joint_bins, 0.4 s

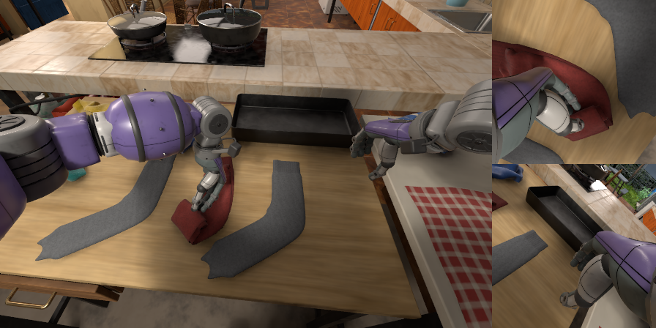R joints 120 76 -102 124 -121 55 -132, 479 -259 952, 0 0 -100, 98 19 0, 50, tips 15 15 124, 21 79 125, 4 80 125, -13 80 122. L joints 101 24 -93 81 83 -94 22, 438 113 841, -66 46 -60, -49 34 80, 16, tips 15 -31 125, 21 -62 126, 4 -62 126, -13 -63 121. Torso joints 425. Base. Head 0 49. Camera 167 0 1304, 66 0 -75, 0 -100 0

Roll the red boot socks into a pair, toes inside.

128 128 128 128 128 128 128 132 128 128 128 128 128 128 128 128 128 128 128 128 130 143 135 157 115 147 131 44 128 128 128 128 128 128 128 128 128 128 128 128 128 128 128 128 128 128
